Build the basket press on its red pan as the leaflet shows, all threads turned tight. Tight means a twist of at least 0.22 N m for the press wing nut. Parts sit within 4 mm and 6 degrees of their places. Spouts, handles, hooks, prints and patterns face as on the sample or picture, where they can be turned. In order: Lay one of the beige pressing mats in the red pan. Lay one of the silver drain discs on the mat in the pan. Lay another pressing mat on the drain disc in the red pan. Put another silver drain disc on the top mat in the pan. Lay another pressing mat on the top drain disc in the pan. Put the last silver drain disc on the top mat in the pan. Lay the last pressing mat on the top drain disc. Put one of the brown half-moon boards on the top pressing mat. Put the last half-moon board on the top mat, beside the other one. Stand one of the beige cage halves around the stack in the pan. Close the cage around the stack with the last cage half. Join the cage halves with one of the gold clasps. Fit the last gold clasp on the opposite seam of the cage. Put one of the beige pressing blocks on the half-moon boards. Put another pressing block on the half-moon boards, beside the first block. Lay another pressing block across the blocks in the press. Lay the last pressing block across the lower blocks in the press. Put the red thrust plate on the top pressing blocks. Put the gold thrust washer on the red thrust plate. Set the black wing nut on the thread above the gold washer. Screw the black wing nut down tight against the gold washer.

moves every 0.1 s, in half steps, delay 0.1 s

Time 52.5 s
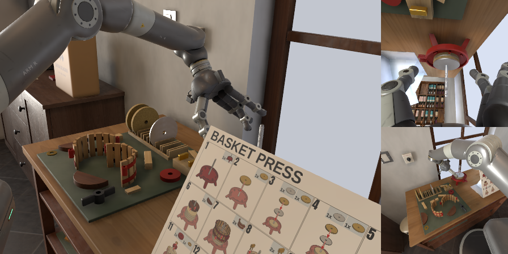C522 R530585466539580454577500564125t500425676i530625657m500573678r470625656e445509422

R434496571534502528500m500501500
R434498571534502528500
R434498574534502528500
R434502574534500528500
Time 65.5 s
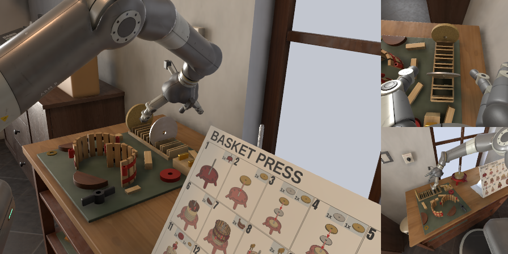C522 R486593511460577550579500562125t500425676i530625657m500573678r470625657e470506394

R498558499
R501556498
R501544498
R498528499
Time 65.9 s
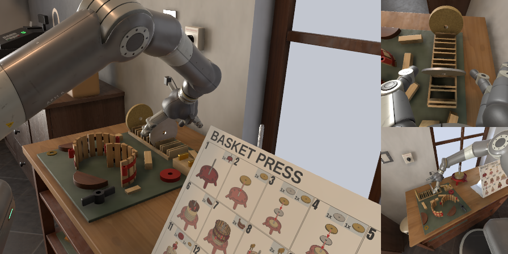C522 R486605511460577550579501562125t500425676i530625657m500573678r470625657e473511395

R498514499
hold
hold
hold
hold
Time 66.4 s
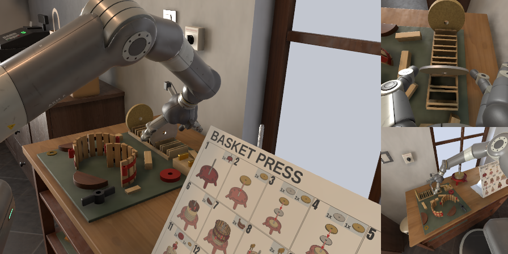C522 R486608511460577550579500561125t500425676i530625657m500573678r470625657e474513396

hold
Rt500510500i500501498m500484502r500501499
Rm500483502
Rt500510500i500502498m500483502
Rt500509499m500483500
Rt500511500m500483500
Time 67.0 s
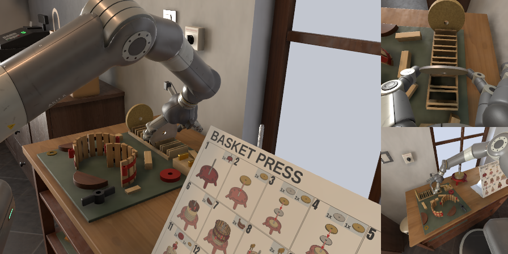C522 R486608511460577550579500561107t500431676i530626655m500562680r470626656e474513396

Rt500514500
Rt500518500
Rt500522500
R500500500t500525500
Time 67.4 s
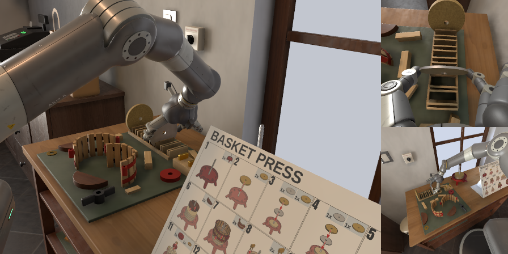C522 R486608511460577550579500561106t500433675i530627655m500562680r470626656e474513396

Rt500527500
hold
hold
R500480500
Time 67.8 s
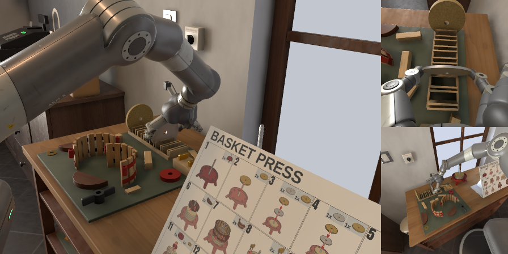C522 R486608511460577550579500562105t500439676i530627655m500568679r470626656e474513396

R501456498500500500500
R503428495498500499500
R512412486493498495500
R529414472482498488500
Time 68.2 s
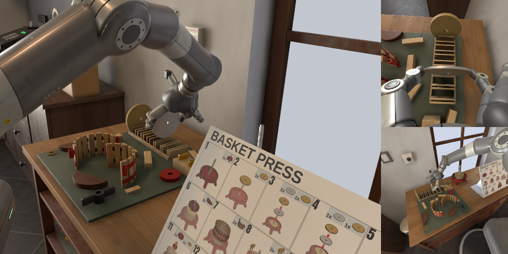C522 R487596510461578549579500561105t500442676i530627655m500570679r470626656e472508394

R546424454473498479500
R557436445467498475500
R564446439463500472500
R566454436461498468500
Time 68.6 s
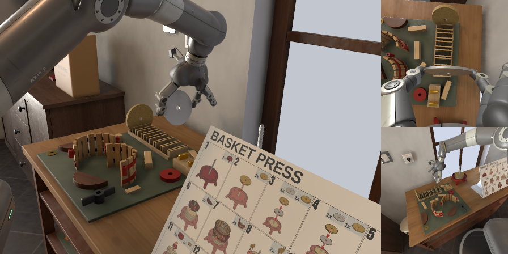C522 R498581499474591532578501562105t500442676i530627655m500571679r470626656e463499396

R567460434459498467500
R567466434459498467500
R570470434458498469500
R571474432458498469500
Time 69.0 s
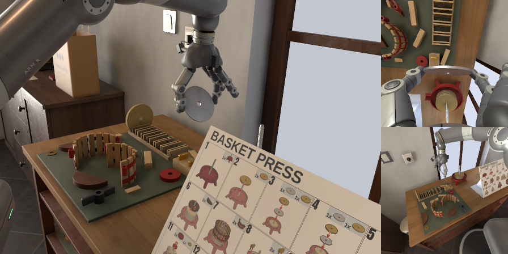C522 R513572484497600503578500563105t500442676i530627655m500571679r470626656e456498402

R569478431458498466500
R569480431458498466500
R569482431458498466500
R572490431456498465500
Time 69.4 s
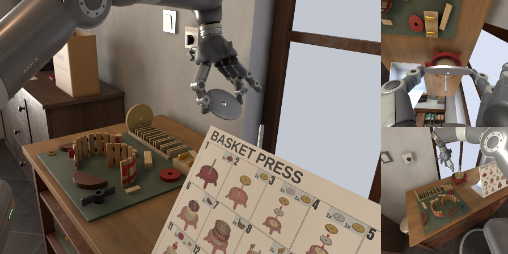C522 R529567468521594474577500563105t500442676i530627655m500571679r470626656e453501409

R573494429456498465500
R569500431459498467500
R563508437463498469500
R545514456473498476500
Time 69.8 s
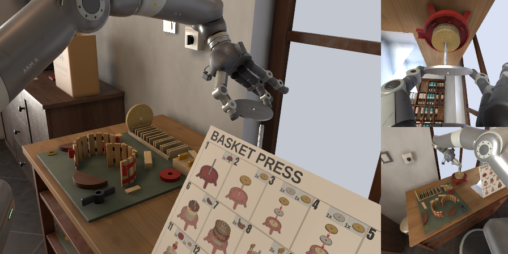C522 R545566453542574448577500564105t500442676i530627655m500571679r470626656e451504414

R527520475483498486500
R512514486
hold
hold
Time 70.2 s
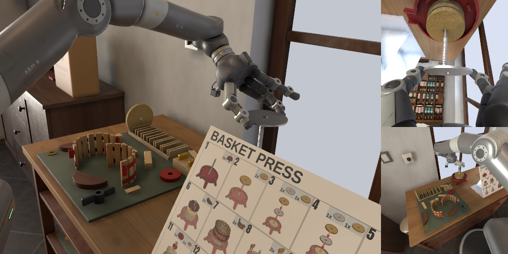C522 R550568447549564441577500564105t500442676i530627655m500571679r470626656e451507416

hold
R493512495498500499500
R488522489
R490524493
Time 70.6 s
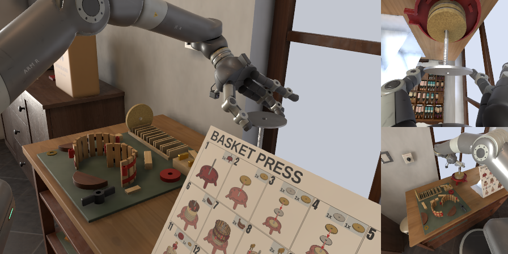C522 R549570447549564441577500564105t500442676i530627655m500571679r470626656e450506416

R497528498e508502496
R500548500
R501564498
R501576498
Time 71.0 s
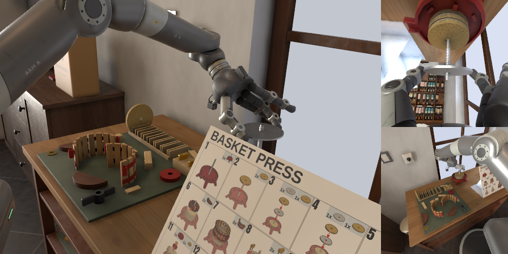C522 R549579446549564441577500564105t500442676i530627655m500571679r470626656e451507416

R500578500
R498566499
R498550499
R500532500
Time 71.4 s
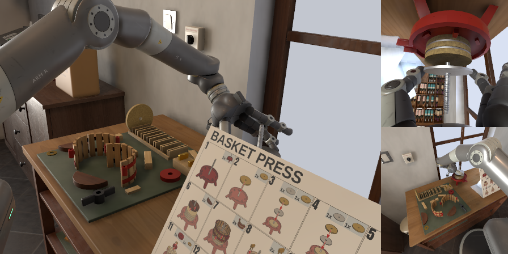C522 R549595446549563441577501564105t500442676i530627655m500571679r470626656e454512418

R500520500
R500508500
hold
R500500500
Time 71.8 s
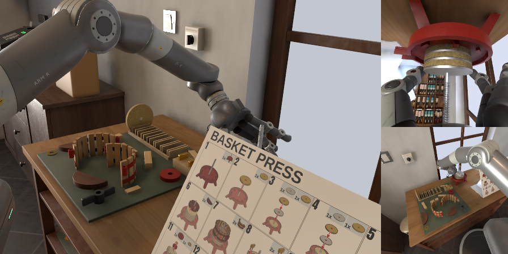C522 R549599446549564441577500564105t500442676i530627655m500571679r470626656e454514419

hold
Rt500496500m500481502
R500502500t500499500m500494501
Rm500501500
Rt500501500m500504500
R499498497t500499500m500505500
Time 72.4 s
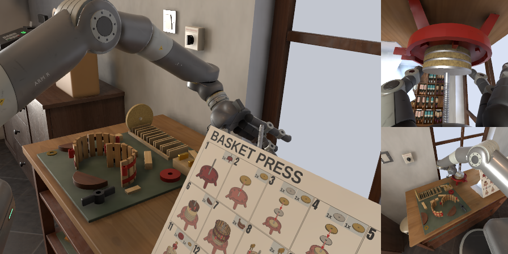C522 R549599446549564441576500564108t500438676i530627655m500570679r470626656e455515419

R500482500t500498500m500505500
R499460502t500488500i500499501m500505499r500499501
R492438509503500502500t500487500m500501500
R481430521507500507500m500498500
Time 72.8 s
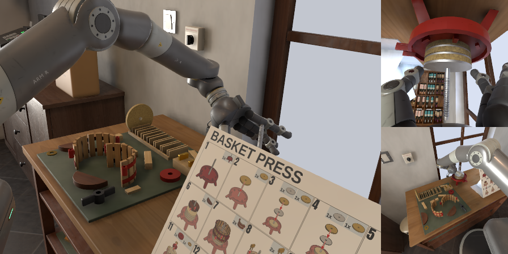C522 R549595446550564441576500565116t500436676i530626655m500576679r470626656e454512419

R460446543517500514500i500499501m500497500
R442474562524502519500t500497499
R437488571526502523500
R434494574527502524500
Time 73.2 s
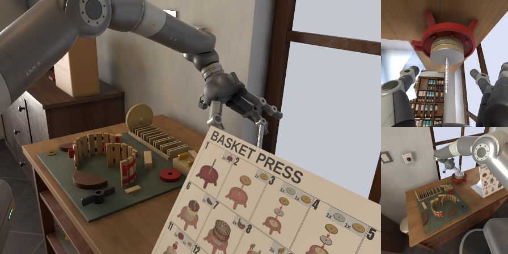C522 R540584455543575449576500564124t500426676i530625656m500574679r470625656e451506416

R434496571527502524500
R434498571527500524500t500499500
R436500572527500524500
R436500572529502522500e511500491
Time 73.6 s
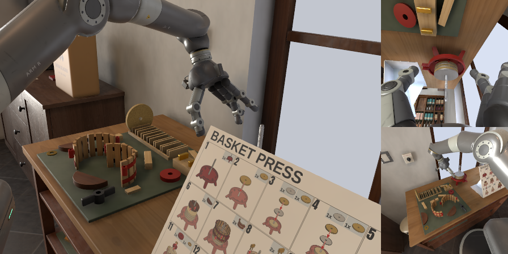C522 R525583472528590466577500564125t500425676i530625657m500574678r470625657e450505415

R436502572530502523500
R435504569529502525500
R434504571529502525500
R434506574529502522500
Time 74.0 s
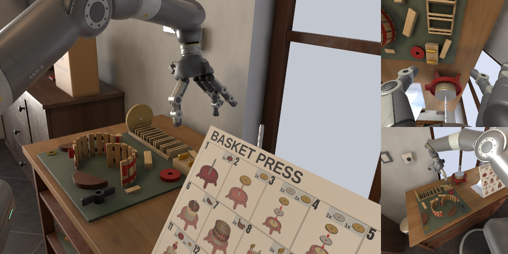C522 R510583489511598486577500564126t500424676i530625657m500574678r470625657e452505414

R436506572529502522500
R436506572530502523500
R436508572530502523500
R434508571530500523500
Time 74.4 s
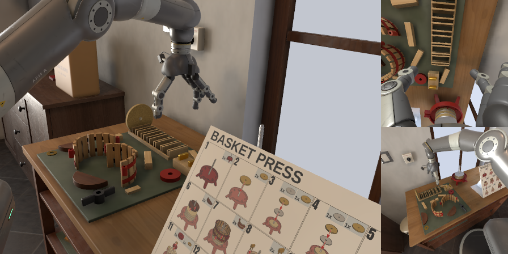C522 R495584506495600507578500563126t500424676i530625657m500574678r470625657e453506413

R434508571530500523500
R436510572530502523500
R436512572530502523500
R436512572530502523500
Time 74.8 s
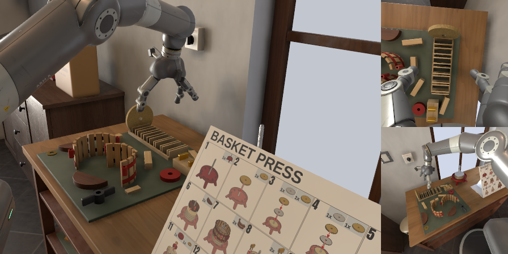C522 R480585522478594528578500563126t500424676i530625657m500574678r470625657e456508413

R439510567529502522500
R445510562525502520500
R458508546520502516500
R472508530514502512500
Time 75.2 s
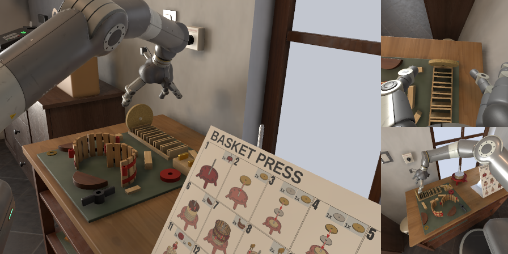C522 R466587538464581546578500562126t500424676i530625657m500574678r470625657e459513414

R488504514
hold
hold
hold
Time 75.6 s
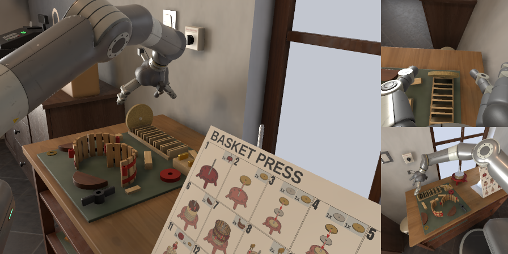C522 R462588542461577550579500561126t500424676i530625657m500574678r470625657e461515414

hold
hold
R501516498
R503532499
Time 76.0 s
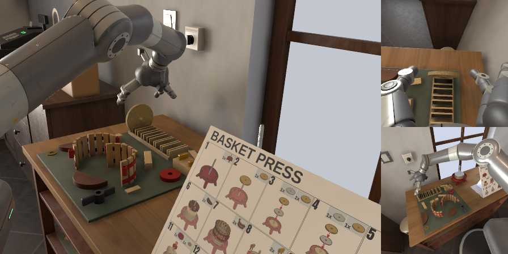C522 R462588542461577551579500561126t500424676i530625657m500574678r470625657e461515414

R502546501
R500554500e518528502
R500560500e518530502
R502556501
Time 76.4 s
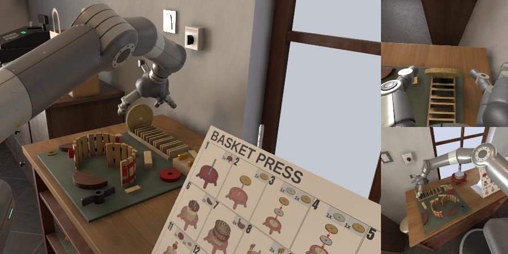C522 R462599542460577551579500561126t500424676i530625657m500574678r470625657e463520415

R499542502503500499500
R498530499
R501514498500500500500
hold
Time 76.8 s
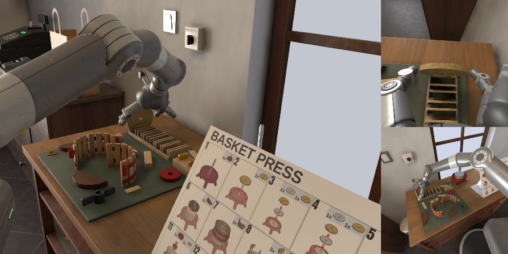C522 R462608542460576551579500561126t500424676i530625657m500574678r470625657e466524416

hold
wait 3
Rt500511501i500501499m500484502r500501499
Rm500483502
Rt500510500m500483502
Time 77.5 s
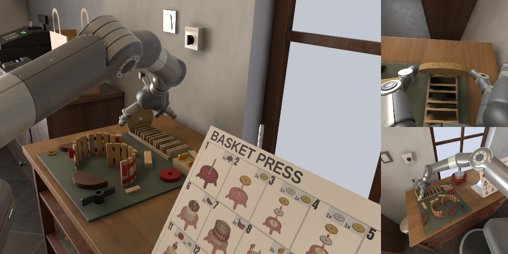C522 R462608542460576551579500562122t500426676i530625657m500571679r470625656e465525416

Rt500508499m500483500
Rt500509499m500483500
Rt500511499
Rt500515500
Rt500520500
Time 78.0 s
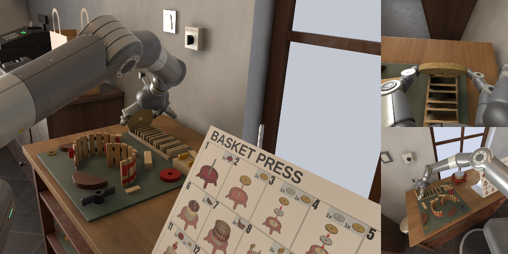C522 R462608542460576551579500562106t500431675i530626656m500561680r470626656e465525416

Rt500525500
Rt500527500
hold
hold
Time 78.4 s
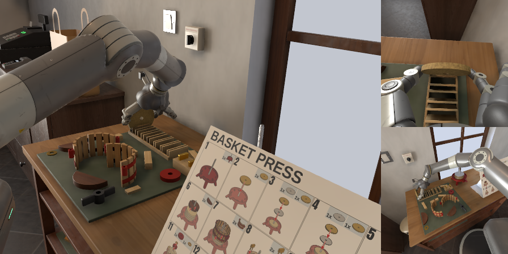C522 R462608542460576551579500562105t500438675i530626656m500567679r470626656e465525416

hold
R503480499t500497500
R503454499t500495500
R506428492497500498500t500494500
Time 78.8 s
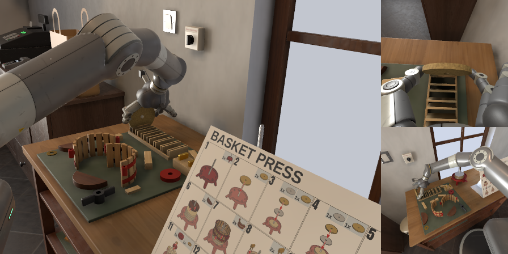C522 R462605542460576551579500561106t500437676i530626656m500566679r470626656e465524416

R514414483495498494500t500501500
R532418464486494488500t500511501
R550432445478494482500t500520501
R560444437475494480500
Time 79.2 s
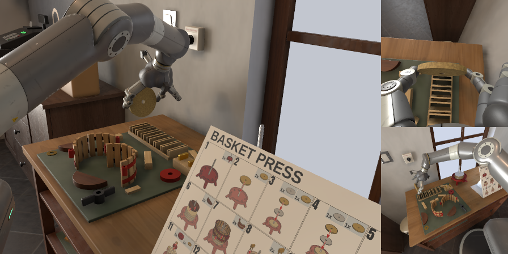C522 R468588536465582544577499563106t500429675i530626656m500559680r470626656e461515414

R564454432473492479500
R566462429471490478500t500510500
R566466429473490476500t500512500
R566470426471492475500t500516500
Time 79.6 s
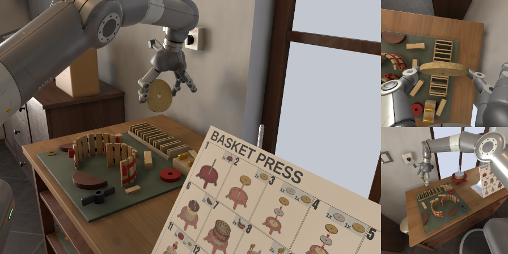C522 R483578521477594526574499568106t500433675i530626656m500563680r470626656e457509413

R567470424472492473500t500521500
R567474427472490473500t500523500
R568478426472492473500t500525499
R568480426472492473500
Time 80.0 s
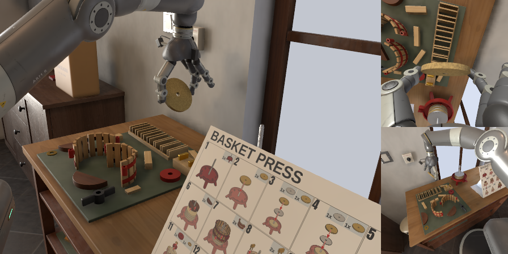C522 R498572504495600506569499572106t500438676i530626656m500567679r470626656e453506414

R568480423473492472500
R567484424473492472500
R567484424473490472500
R568488426474490470500
